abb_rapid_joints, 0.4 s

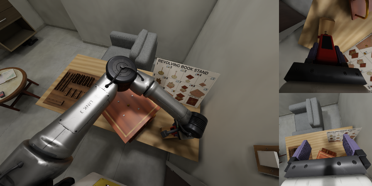R joints 129 -2 -96 45 -86 85 -132, 647 30 726, 64 0 -77, 0 -100 0, 94. L joints 90 -9 -108 99 -93 73 41, 339 -159 214, 0 0 -100, 92 39 0, 42. Torso joints 436. Base. Head 17 63. Camera 220 19 765, 43 13 -89, 30 -95 0
T_ROB_R: MoveAbsJ [128.8,-2.4,-96.3,45.1,-86.3,84.9,-132.4], vmax, fine, tool0;
T_ROB_R: g_MoveTo 93.9;
T_ROB_L: MoveAbsJ [90.1,-9.1,-107.6,98.7,-92.8,72.7,40.9], vmax, fine, tool0;
T_ROB_L: g_MoveTo 41.9;
Set_torso [436.1];
Set_base [0.0,0.0,0.0];
Set_head [17.3,63.1];

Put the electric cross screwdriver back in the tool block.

T_ROB_L: MoveAbsJ [87.8,-9.6,-109.7,97.3,-94.9,71.2,40.8], vmax, fine, tool0;
T_ROB_L: g_MoveTo 32.4;
